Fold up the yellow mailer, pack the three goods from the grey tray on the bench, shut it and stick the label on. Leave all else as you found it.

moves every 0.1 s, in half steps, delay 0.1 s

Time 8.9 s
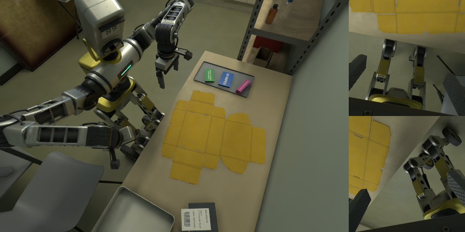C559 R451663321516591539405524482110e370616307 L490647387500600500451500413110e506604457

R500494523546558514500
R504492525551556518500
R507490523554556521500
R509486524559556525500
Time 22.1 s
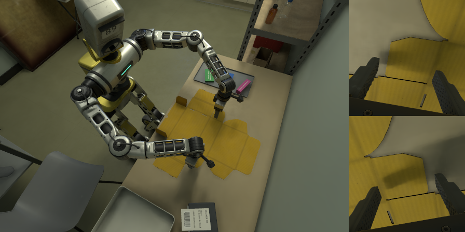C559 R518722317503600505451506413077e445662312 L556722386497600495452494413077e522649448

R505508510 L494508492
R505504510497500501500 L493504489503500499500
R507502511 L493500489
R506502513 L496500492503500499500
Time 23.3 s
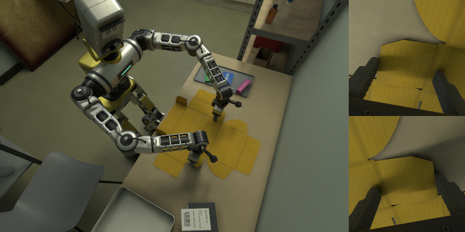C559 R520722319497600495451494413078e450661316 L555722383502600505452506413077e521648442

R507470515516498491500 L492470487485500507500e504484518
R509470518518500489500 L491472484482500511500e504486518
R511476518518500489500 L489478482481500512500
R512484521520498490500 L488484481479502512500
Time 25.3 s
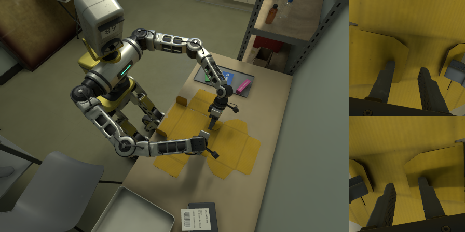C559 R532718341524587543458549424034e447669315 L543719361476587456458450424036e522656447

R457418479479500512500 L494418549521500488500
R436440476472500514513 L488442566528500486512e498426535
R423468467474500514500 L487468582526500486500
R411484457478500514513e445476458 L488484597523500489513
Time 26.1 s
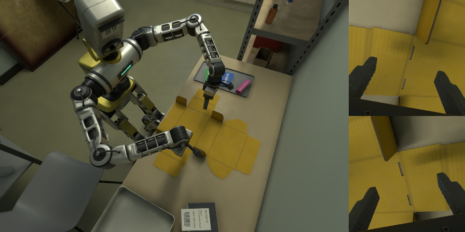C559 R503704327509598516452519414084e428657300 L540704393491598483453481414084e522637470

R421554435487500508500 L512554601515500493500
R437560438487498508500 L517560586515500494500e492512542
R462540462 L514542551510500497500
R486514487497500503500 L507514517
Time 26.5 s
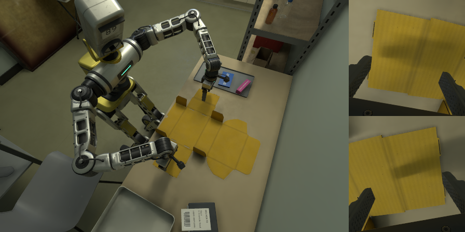C559 R486714313504600506452507413097e413660295 L542714415497600493452492413097e520639484

R499502497
L500500500
hold
hold
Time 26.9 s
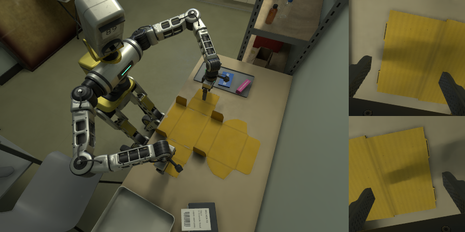C559 R484716311503600505452505413097e412660295 L543716417497600495452494413097e520639485

hold
L501500498
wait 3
R501524503 L497524497
R502544507497500501500 L495544496503500499500
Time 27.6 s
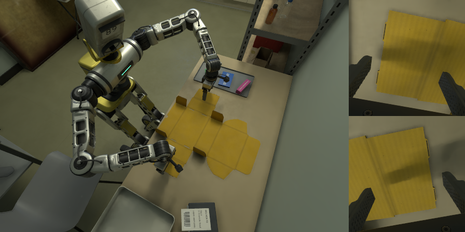C559 R485718312503600505452505413097e412661295 L542718417497600495452494413097e520640484

R502540507 L496540494
R502522507 L496522494503500499500
R504510508498500499500 L496510492
R507504511497500501500 L495504490
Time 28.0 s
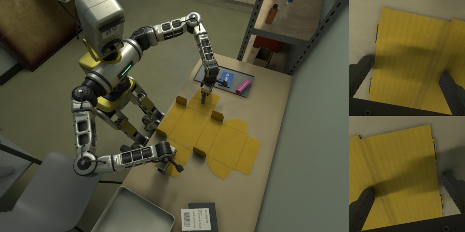C559 R485723313502600503451503413098e414663295 L542724415498600497452496412097e522642481

R506502513 L495500490501500498500
R505500510 L495498490
R505500510497500501500 L494498492503502499500
R506498508497500503500 L494496492503502499500
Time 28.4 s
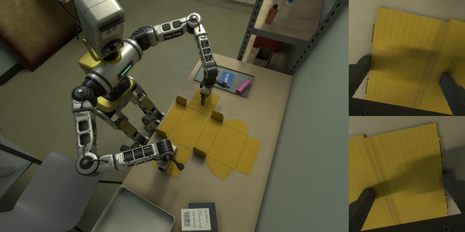C559 R486723314501600502451502413098e415663296 L541724414499600498452498412098e522642480

R504498508495498502500 L494494492505500498500
R504494508495498502500 L494492492505500498500
R505488510497498503500e514486503 L495484490503500499500
R506478513 L496476488500502500500
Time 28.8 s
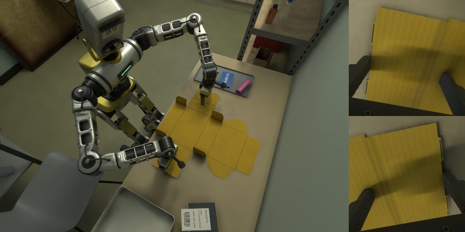C559 R486722314498600496451496413098e417663296 L541723414502600503452504412098e522641477

R507468515505500498500 L493468485495502502500
R511462518508500494500 L489462482490500505500
R512462521511498493500 L488462481489500507500
R511466523513498494500 L486466478489502507500e496484507
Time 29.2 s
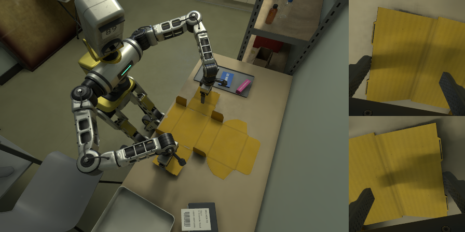C559 R487715316499600498451498413099e418659296 L540715413501600501452502412098e522639478

R512470525513500494500 L487470476487502506500
R513474524511500493500 L487474476487500506500
R500496500 L499496502
R486520474 L514520528
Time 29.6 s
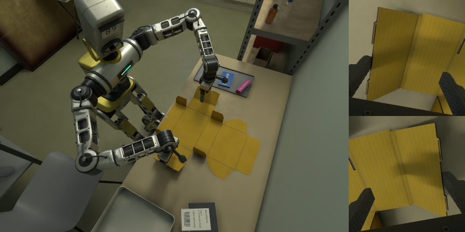C559 R488709319502600504451504413098e418658296 L538709410498600495452495412097e521636479

R482542466 L518540534
R485550476503500499500 L515550524
R493548489 L507548511
R501536498 L500538500
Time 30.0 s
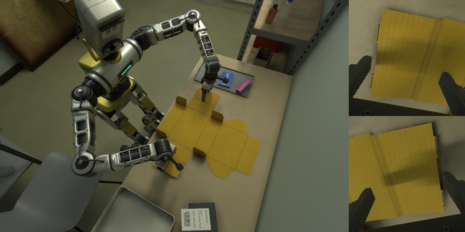C559 R485719313503600506451507413097e413662295 L542719415497600494452493413097e521642483

R501520503 L499520497
hold
L500500500
hold
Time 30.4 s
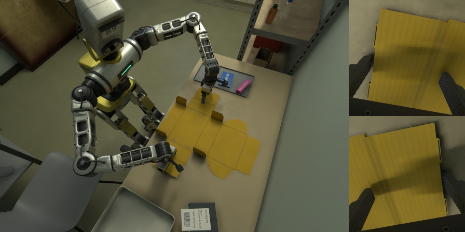C559 R485722313503600506451507413097e413663295 L542722415497600494452493413097e521643483

hold
R501504503 L497504497
R504506506 L494506492
R504494506503500499500 L493494489497500503500
R506478508508500496500 L495478490492500504500
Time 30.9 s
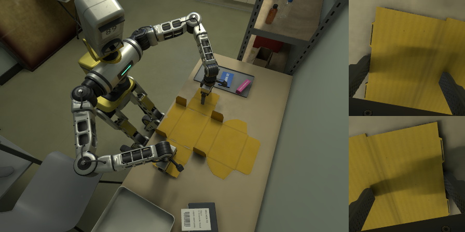C559 R486723314503600506451506413098e414663295 L541723414497600494452493413097e521643482

R507466515510498495500 L492464487490500505500e496484507
R510460520511498493500e499484497 L489458482490500505500
R516454527516500491500 L486454474484500509500
R520452534522500486500 L482452466477500511500
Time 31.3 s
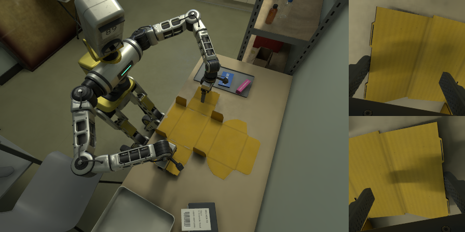C559 R487715316506599512452513413099e413661295 L540715412494599488453487413098e520640484

R522464541521500488500 L478464459480502510500
R523480544513500494500 L475478455487502506500
R524508542500500500500 L476508458499500502500
R521536537490498505500 L479536463510500495500
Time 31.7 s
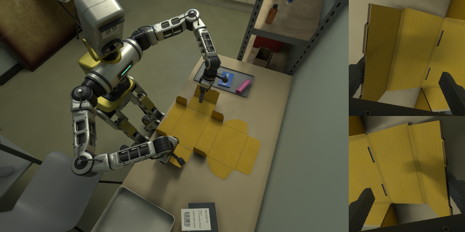C559 R491709324512597522453525415098e414660295 L535708404488597477453475415097e520640484

R516556529483498511500 L484556471518500491500
R512566521479500512500 L490560480521500488500
R507550511480500510500 L495548490521500488500e506498445
R502534507484500509500 L498532495516500491500e504496453
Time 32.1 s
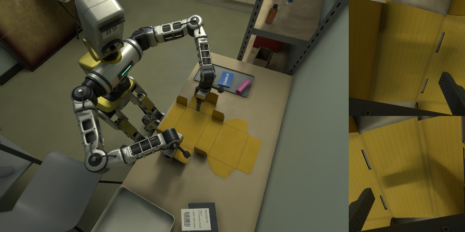C559 R494720329505600509452510413097e423663298 L532720399495599491452490413097e523641472

R502520505490500505500 L498520493510500495500
R504512506495500502500 L496512492505500498500
R504504506495500502500 L496504494503500497500
R502498505492500504500 L497498497506500496500
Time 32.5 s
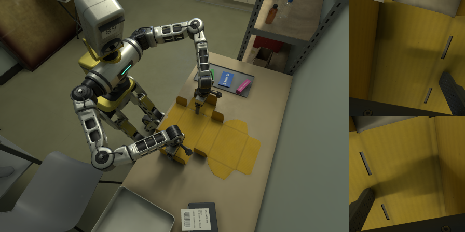C559 R495723330500600502452502413098e428664301 L532723398499600498452498412097e523641465

R502496505490500505500 L498494495508500494500
R502496505490500505500 L499494496511500493500
R502496505487500506500 L498492495513500494500
R502492505487500506500 L498490495511500493500
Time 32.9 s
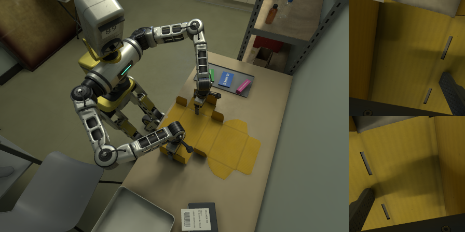C559 R495722330497600494452493413098e431663302 L532723398503600506452507412098e523639461

R504484508 L496482492
R505474510501500498500 L495472490497502501500
R507462515511500493500 L493460485490502505500
R511454518518500491500 L489454482482500509500
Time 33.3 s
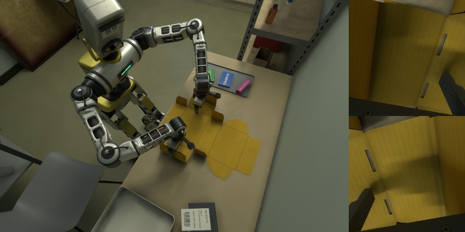C559 R495718332495599491452490413098e434661304 L531718397505600509452510413097e522637458

R513452524518500489500e490484492 L489452477480500510500
R516454527517500489500e497484497 L486454474482500509500
R519458532516500491500e506488502 L483458469485500507500
R519462536513500492500e511490506 L480462461487500508500e496488494
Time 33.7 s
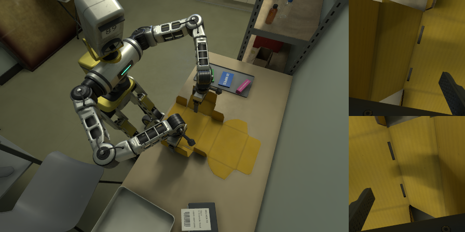C559 R498708337502600504451505413098e432658302 L528708392498600496452495412097e522635463

R522470539511500493500e520494511 L480470459489500507500
R520476539508500494500e518492510 L480476461492500504500
R513488524505500498500e516498510 L487490476495500502500
R506496508e507502504
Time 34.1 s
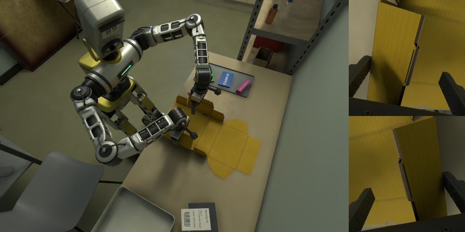C559 R502702345507599511452513413097e435656304 L524702384494599489452487413097e521633461

hold
L500500500
R498500495 L502498505
R483494471 L516494529
